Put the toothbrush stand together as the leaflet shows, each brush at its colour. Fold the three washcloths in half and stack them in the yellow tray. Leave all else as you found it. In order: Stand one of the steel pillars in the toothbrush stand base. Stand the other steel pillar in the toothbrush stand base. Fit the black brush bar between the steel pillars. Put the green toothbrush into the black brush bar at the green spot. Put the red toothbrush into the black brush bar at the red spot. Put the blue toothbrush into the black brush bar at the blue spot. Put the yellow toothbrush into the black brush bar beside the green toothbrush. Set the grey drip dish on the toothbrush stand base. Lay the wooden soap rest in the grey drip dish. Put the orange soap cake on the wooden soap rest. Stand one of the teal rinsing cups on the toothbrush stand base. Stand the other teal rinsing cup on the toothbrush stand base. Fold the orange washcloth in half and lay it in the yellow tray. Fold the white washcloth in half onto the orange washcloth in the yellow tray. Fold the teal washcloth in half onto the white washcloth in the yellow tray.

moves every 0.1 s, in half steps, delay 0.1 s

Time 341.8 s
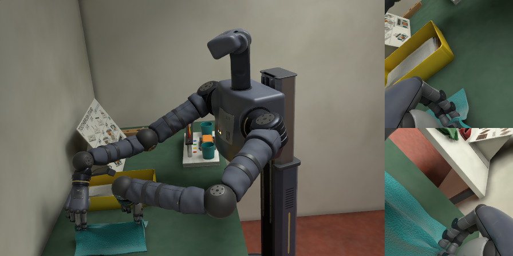C523 R390710550484599499506500400000t517541623i523557625m507555624r490543556l478541551e441670636 L438710553500600500507500400000t515458622i523443625m506443625r490457556l478458551e508660498

R500486500 L500486500
R500472500 L500470500
R500464500 L500462500
R502464501 L502464501
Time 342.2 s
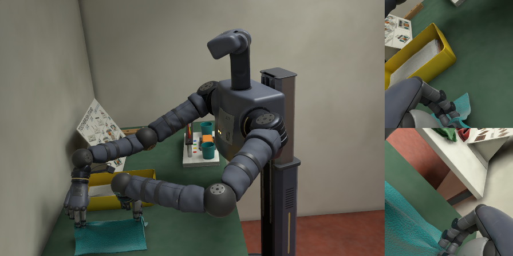C523 R389706550484599499506500400000t517541623i523557625m507555624r490543556l478541551e441669636 L438706553500600500507500400000t515458622i523443625m506443625r490457556l478458551e508659498

R500462500 L502466501
R500464500 L500466500e499476494
R501466498 L500466500e498478496
R500466500 L500466503
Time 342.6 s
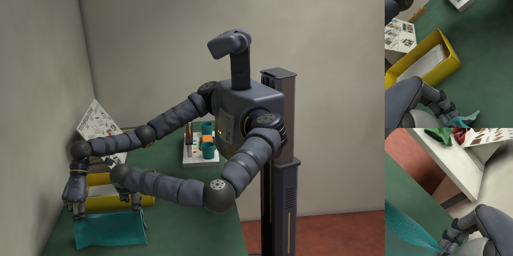C523 R390698550484599499506500400000t517541623i523557625m507555624r490543556l478541551e439666637 L438698553500600500507500400000t515458622i523443625m506443625r490457556l478458551e507655497

R500468507 L500468507
R498472516 L498472513499502502500
R496472519501500498500 L497472518
R498472520 L498472520
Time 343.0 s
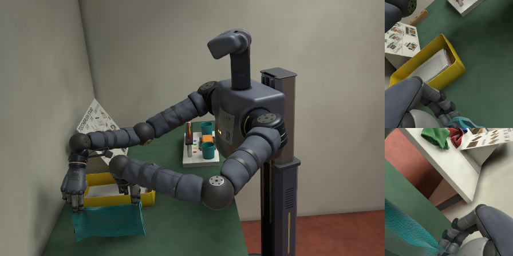C523 R389692552484599499506500400000t517541623i523557625m507555624r490543556l478541551e438664638 L437692555499600499506499400000t515458622i523443625m506443625r490457556l478458551e506652497

R499472519 L499474519502500501500
R498476516 L498476516500500503500
R499484509 L499484509
hold
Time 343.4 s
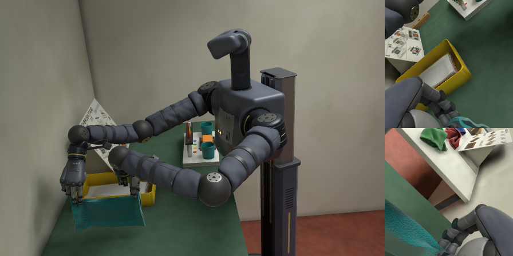C523 R389686556484599499506500400000t517541623i523557625m507555624r490543556l478541551e436662640 L437686559498600499506500400000t515458622i523443625m506443625r490457556l478458551e504650499

R500500500 Lm500509496
hold
Lt502484494
hold
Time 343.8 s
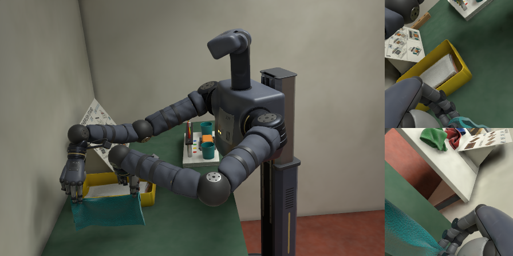C523 R389686556485599499506500400000t517541623i523557625m507555624r490543556l478541551e436662640 L437686559498600500506500400000t515458623i523443625m506444625r490457556l478458551e504650499

hold
Li498511496m499510495
R501496506 L501496506
R499488522502502501500 L499488522502500501500i498512496
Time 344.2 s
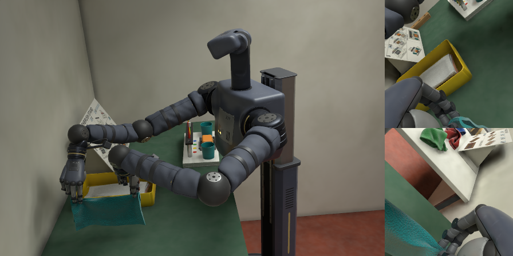C523 R389686557484599499506500400000t517541623i523557625m507555624r490543556l478541551e436662641 L437686559498600500506500400000t515458623i523443626m505444625r490457556l478458551e504650499

R497480539 L498480538
R496476547502500501500t501518493e487498540 L498476545502502501500e481486513
R498476545502500501500 L496474544t503483493e480486515
R497476542 L497476542503500502500e478488517
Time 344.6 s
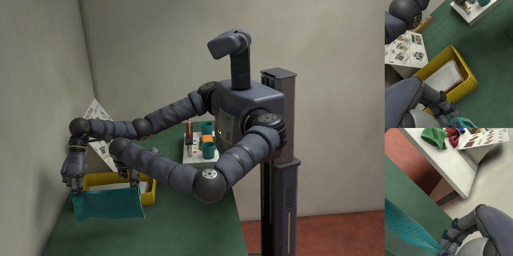C523 R388681566483599501506502400000t517541623i523557626m507555625r490543556l478541551e434662649 L436681568497600501505501400000t515459623i524444626m505444625r490457556l478458551e500648501

R497476542502502501500i498488496m499492496 L497476542
R497476542504502501500 L497476542503500502500
R496480547504500501500m499491496 L496478547
R496488561504500501500t501519492 L495488558504500501500
